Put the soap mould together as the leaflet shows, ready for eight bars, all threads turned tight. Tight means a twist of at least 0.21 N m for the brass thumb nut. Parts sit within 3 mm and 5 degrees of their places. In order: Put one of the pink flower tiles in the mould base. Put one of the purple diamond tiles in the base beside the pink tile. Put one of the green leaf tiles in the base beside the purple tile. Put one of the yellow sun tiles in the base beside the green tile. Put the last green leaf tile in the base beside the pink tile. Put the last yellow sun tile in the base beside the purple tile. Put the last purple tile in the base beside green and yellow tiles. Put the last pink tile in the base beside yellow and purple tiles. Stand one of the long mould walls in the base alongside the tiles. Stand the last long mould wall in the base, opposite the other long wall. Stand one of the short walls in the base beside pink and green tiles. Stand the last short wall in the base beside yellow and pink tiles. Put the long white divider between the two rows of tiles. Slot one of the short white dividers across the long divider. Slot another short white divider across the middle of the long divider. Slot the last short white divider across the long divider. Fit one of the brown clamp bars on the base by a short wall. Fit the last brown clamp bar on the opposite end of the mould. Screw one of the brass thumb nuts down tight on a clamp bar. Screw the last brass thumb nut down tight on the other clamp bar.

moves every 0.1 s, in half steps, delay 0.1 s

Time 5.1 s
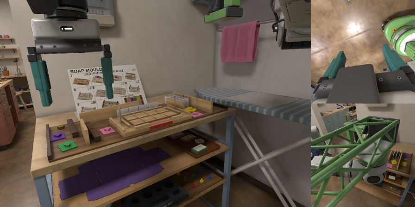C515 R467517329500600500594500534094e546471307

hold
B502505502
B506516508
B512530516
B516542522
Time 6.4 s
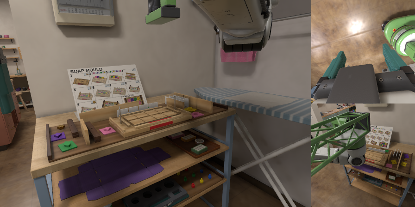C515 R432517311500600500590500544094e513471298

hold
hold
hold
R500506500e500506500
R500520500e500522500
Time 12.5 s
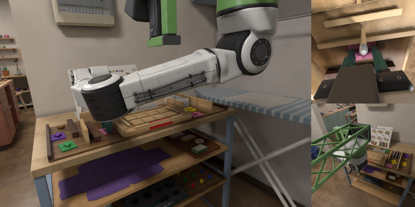C515 R444575431500600500556500417034e472522354

hold
hold
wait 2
R500476500e497482497
R500450500e493466499
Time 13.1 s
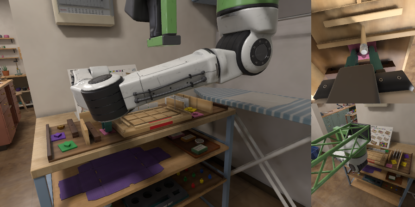C515 R445575431500600500556500417031e472521353

R500428500
R503420501
R506414504e493466508
R509414509e493482519
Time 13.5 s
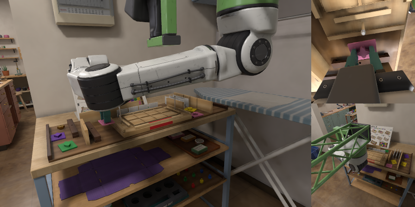C515 R445560431500600500556500417031e470512354

R517422518e494500529
R528432527500502500500e493502536
R539450537498502501500e491498544
R549466548496502502500e491496553
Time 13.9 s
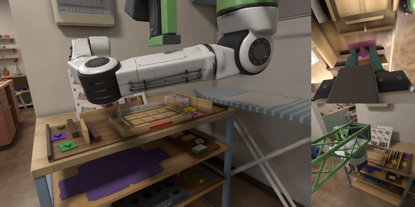C515 R449544436500600500555500417031e469512361

R556486556494502501500e492494559
R556504556494502501500
R549528550495502503500e498506547
R543550540495502503500e499504536
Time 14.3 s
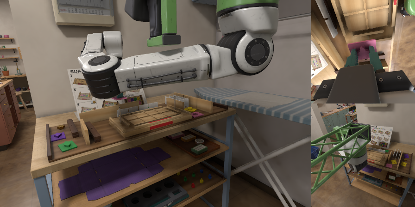C515 R460543447499600496554497416031e467512373

R531568530495500503500e500506524
R521576521496500502500e500504515
R512566512496500502500e500500504
R503546503e500500500
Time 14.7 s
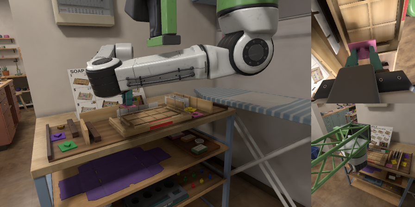C515 R466557453497600492554495416031e467512376

R500526500
R500514500e500498500
Re498488501
hold
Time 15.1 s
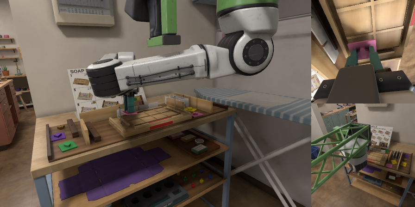C515 R466562453496600491554495416031e467512376

hold
hold
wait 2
R502504499
R502510499
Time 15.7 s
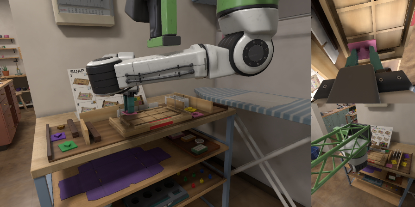C515 R466562453496600491554495416031e467511376

R500512500498502501500
R500510500
R502510499
R502510499
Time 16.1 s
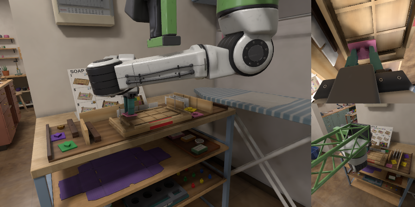C515 R466565453496599491553494416031e467513376

R501508502
R500504504502500499500
R500502504505500497500
R501504502509500496500
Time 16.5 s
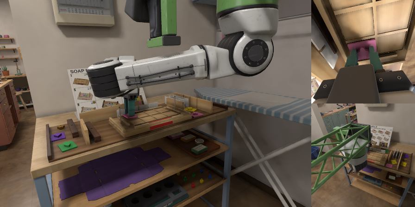C515 R466566454496600492553495415031e468514376

R499506498511500495500
R499506498511500495500
R499504498508500498500
hold
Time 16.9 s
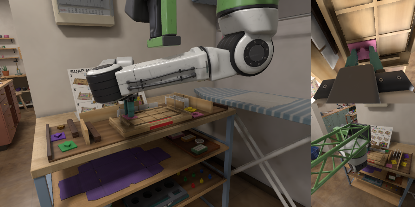C515 R466568453500600499553499415031e468517372

R502500499502500499500
hold
hold
R500500500500500500512
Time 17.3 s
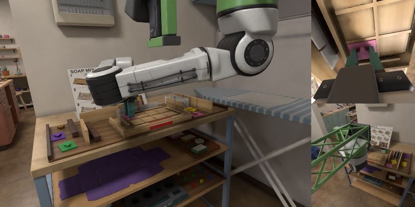C515 R466568453500600500553500415031e468518371

hold
hold
hold
hold
hold
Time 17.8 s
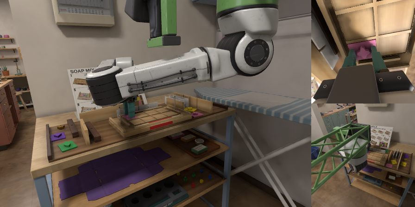C515 R466568453500600500553500415043e468518371

R500498500
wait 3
R504482505500502500500
R512464512
R529456530500506500500
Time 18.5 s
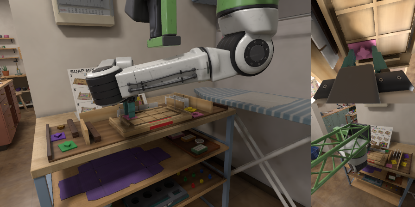C515 R467566454500600500552500415043e468516372

R548460551500512500500
R568466572500516500500e500476581
R581474586500518500497e506478599
R587480592500518500500e513480609
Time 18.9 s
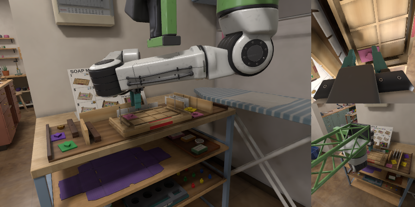C515 R478558466500600500545500411043e468511388

R587484592500520500500e521496607
R587484592500520500500e527490606
R587488592500520500500e534482608
R585490593502518499500e541484604
